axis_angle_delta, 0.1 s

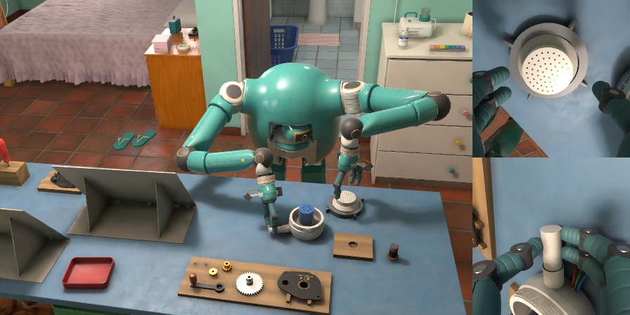R 577 -35 29, 58 19 -80, -76 -24 -61, 15, tips 0 -16 144, 12 16 145, -12 17 145. L 425 202 92, 1 -1 -100, 82 -57 1, 86, tips 0 52 145, 12 -51 147, -12 -51 147. Base. Camera 1775 84 1155, -81 -15 -57, -14 99 -6

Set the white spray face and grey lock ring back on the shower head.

right position: 0.0 0.0 0.0; rotation: 0.11 0.83 -0.54 0.1; gripper: 0.1; thumb: 0.0 2.3 -1.1; index: 0.0 -1.9 -0.8; middle: 0.0 -2.0 -0.9
left position: -0.2 0.2 -0.3; rotation: 0.25 0.52 0.81 2.0; gripper: 8.6; thumb: 0.0 0.1 0.0; index: 0.0 -0.1 0.0; middle: 0.0 0.0 0.0
base: 0.0 0.0 0.0
